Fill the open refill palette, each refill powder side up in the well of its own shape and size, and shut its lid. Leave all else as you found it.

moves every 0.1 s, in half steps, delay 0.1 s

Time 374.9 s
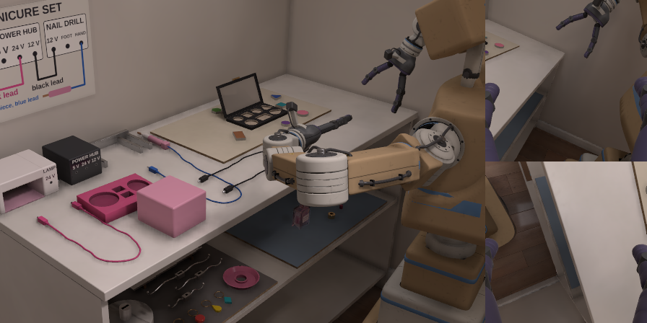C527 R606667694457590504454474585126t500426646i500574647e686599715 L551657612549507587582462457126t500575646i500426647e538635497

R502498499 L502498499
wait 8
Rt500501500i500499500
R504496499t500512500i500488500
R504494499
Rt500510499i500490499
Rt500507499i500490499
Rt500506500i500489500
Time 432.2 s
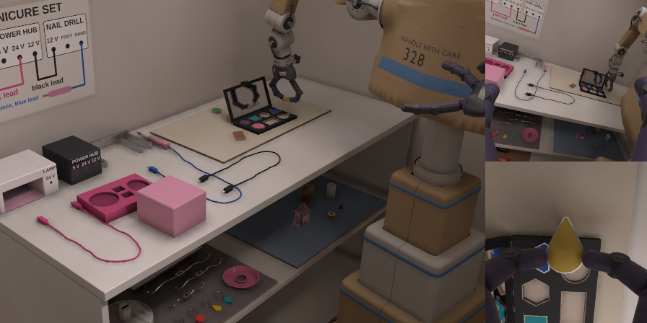C527 R542702757516597518574500433029t500476630i500522630e542579737 L595610551431507572564462566126t500575646i500426647e704601507

R486534463
hold
R500502497
hold
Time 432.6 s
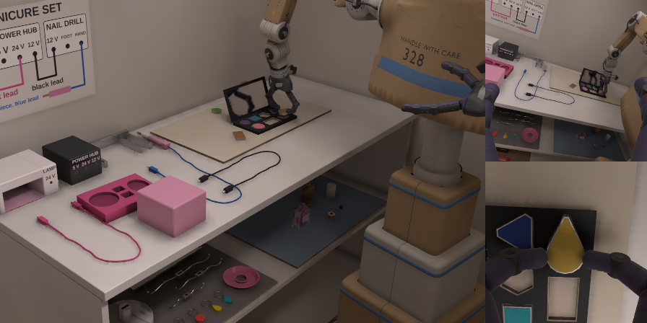C527 R540707752516597518574500433029t500476630i500522630e541584737 L595610551431507572564462566126t500575646i500426647e704601507

hold
R503502500500502500500
R503506500500504500500
R503512500
R502512499501502502500
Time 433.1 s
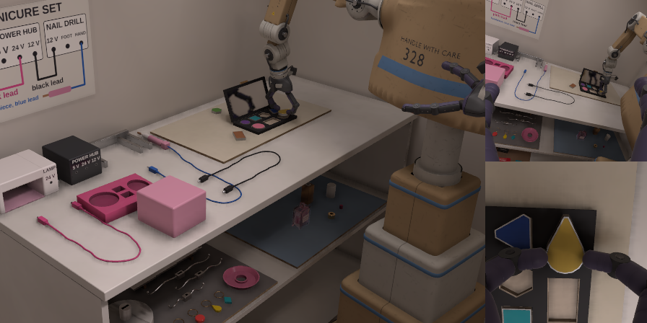C527 R540708752517597517573500432029t500476630i500522630e540585737 L595610551431507572564462566126t500575646i500426647e704601507

R502512499
R503508500
R503504500
hold
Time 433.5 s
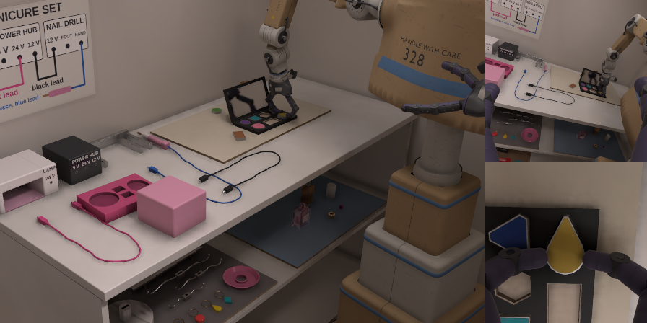C527 R540711752516597518573500431029t500476630i500522630e540588737 L595610551431507572564462566126t500575646i500426647e704601507

hold
hold
Rt500502499i500497499
Rt500501500i500499500
Rt500498500i500502500
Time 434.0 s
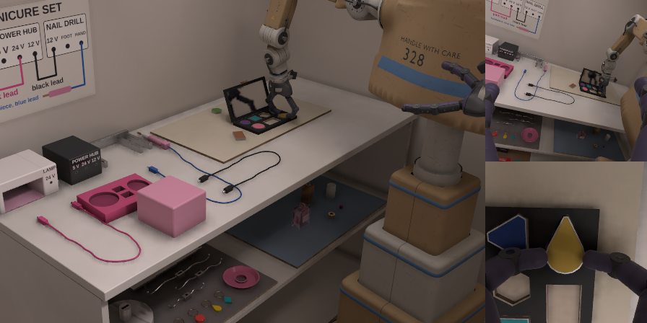C527 R540711752516597518573500431029t500476630i500522630e540588737 L595610551431507572564462566126t500575646i500426647e704601507

Rt500495500i500505500
Rt500495500
Ri500505500
hold
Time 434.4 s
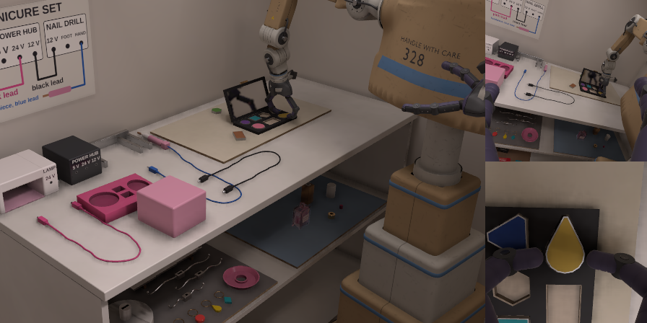C527 R540711752516597518573500431039t500471630i500527630e540588737 L595610551431507572564462566126t500575646i500426647e704601507

hold
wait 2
R497488495500498500500
R489470488500494500500
R471462469498482501500
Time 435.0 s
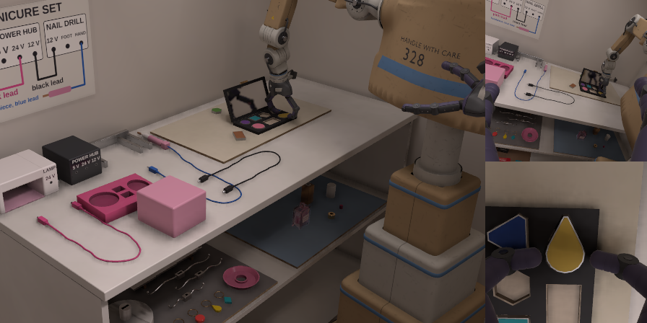C527 R539709752516597518573500432041t500471630i500529630e540585737 L595610551431507572564462566126t500575646i500426647e704601507

R451464444500464500500
R433472425500450500500
R426482420500444500500
R425490418500440500500
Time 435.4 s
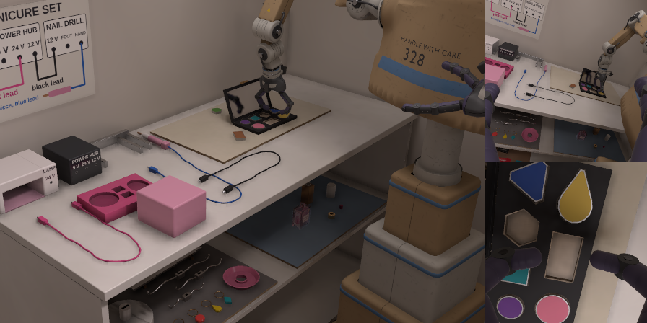C527 R528703740510597521589501454041t500471630i500529630e539585736 L595610551431507572564462566126t500575646i500426647e704601507

R424492416500438500500
R424496419500440500500
R425500418502440499500
R435506428503446500500
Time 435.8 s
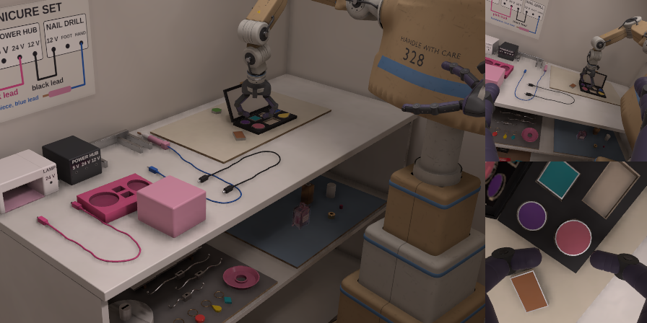C527 R512702723501597523600500496041t500471630i500529630e536598734 L595610551431507572564462566126t500575646i500426647e704601507

R450512442501458502500
R470512465501474502500
R489504484
hold
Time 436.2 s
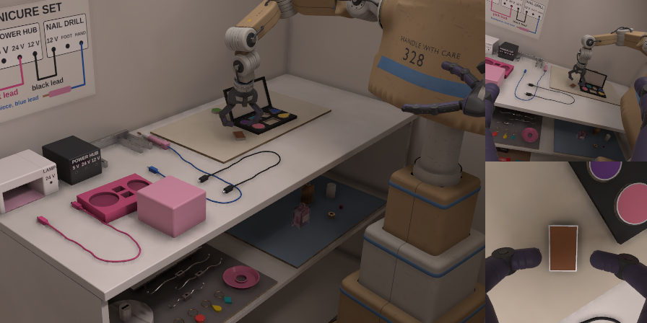C527 R502705713495597524598500522041t500471630i500529630e534608730 L595610551431507572564462566126t500575646i500426647e704601507

R501498502498500501500
R501498502
hold
hold
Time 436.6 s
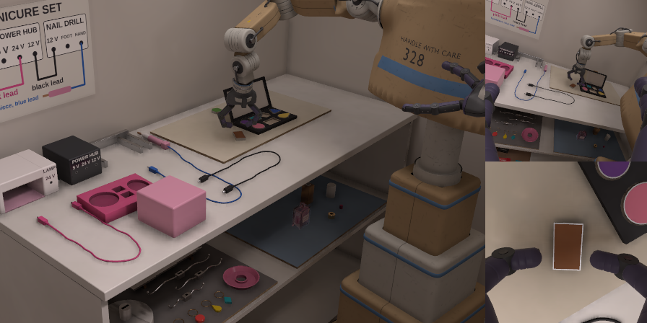C527 R502705713495597523597500522041t500471630i500529630e534607730 L595610551431507572564462566126t500575646i500426647e704601507

R504508499501500502500t500501500i500499500
R504518499
R503526500
R503528500
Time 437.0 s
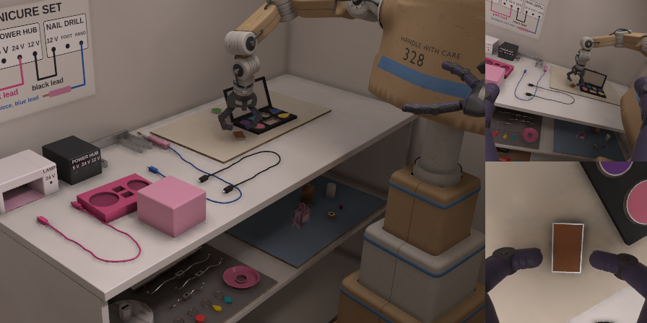C527 R502709712494597524597500522040t500472630i500528630e534610730 L595610551431507572564462566126t500575646i500426647e704601507

R503524500
R503514500
R503506500
R503500500
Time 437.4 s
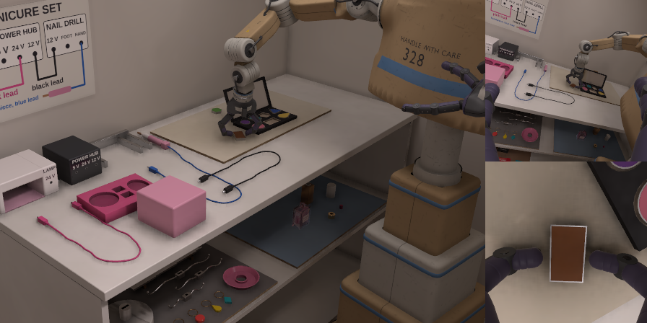C527 R502712712494597524597500522040t500472630i500528630e534613729 L595610551431507572564462566126t500575646i500426647e704601507

hold
hold
Rt500505500i500495500
hold
Rt500504500i500495500
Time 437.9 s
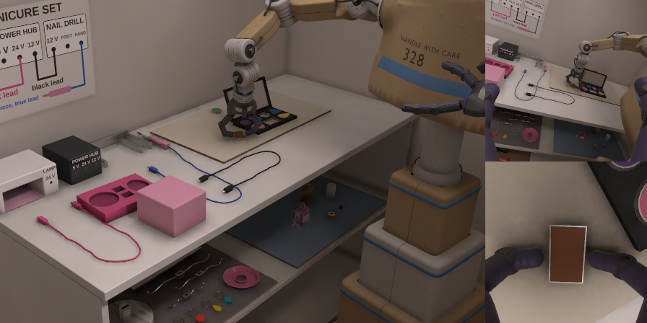C527 R502712712494597524597500522033t500475630i500524630e534613729 L595610551431507572564462566126t500575646i500426647e704601507

Rt500502500i500495500
Rt500502500i500495500
Rt500502500i500495500
Rt500499499i500498499
Rt500501499i500496498
Rt500502499
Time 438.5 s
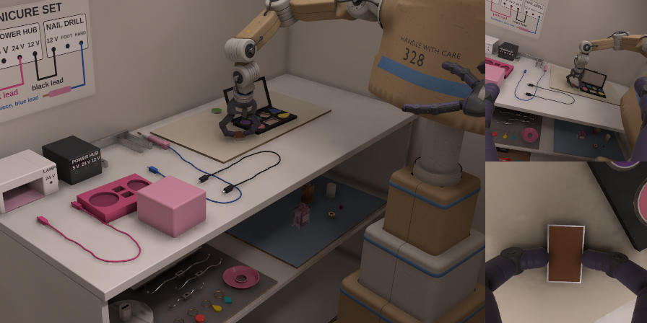C527 R502712712494597524597501522027t500477630i500520631e534613729 L595610551431507572564462566126t500575646i500426647e704601507

Rt500504499i500495498
R503496500
R503494500
R501490502502500499500
R501484502
R503478500t500502499i500496499
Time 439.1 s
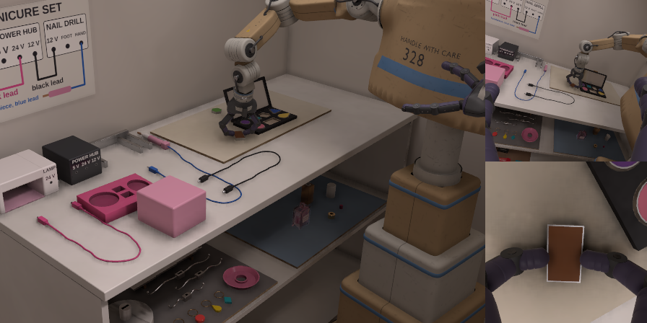C527 R502711712495597524597500522026t500477630i500520630e534612729 L595610551431507572564462566126t500575646i500426647e704601507

R503472500i500497499
R506468505500502500500
R514468512500508500500
R527472528500520500500
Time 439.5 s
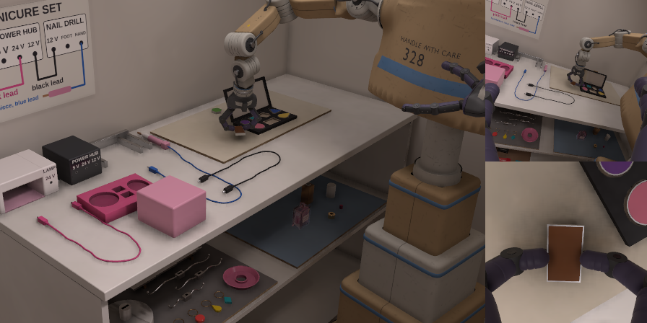C527 R503705714495597524598500520026t500477630i500520630e534607731 L595610551431507572564462566126t500575646i500426647e704601507

R543478543500538500500
R553486555499552498500
R557492560499558498500
R557496560500558500500
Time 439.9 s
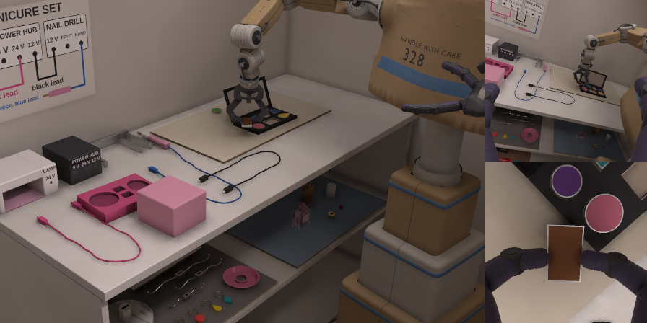C527 R511703722502597525600500493026t500477630i500520630e536596734 L595610551431507572564462566126t500575646i500426647e704601507

R556498559498558501500t500503499i500496499
R553500558498558501500
R553504558500558500500i500495498
R548510552500550500500t500504499i500494498
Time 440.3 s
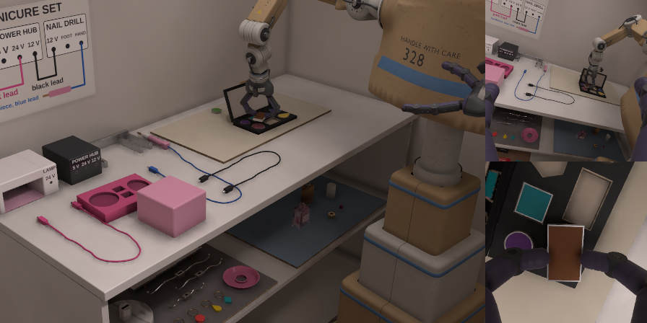C527 R524704736512597521586500448026t500478630i500520631e538587735 L595610551431507572564462566126t500575646i500426647e704601507

R539516541500540500500
R524514524498524501500t500503499
R512508511t500502499i500496498
R507500503500502500500
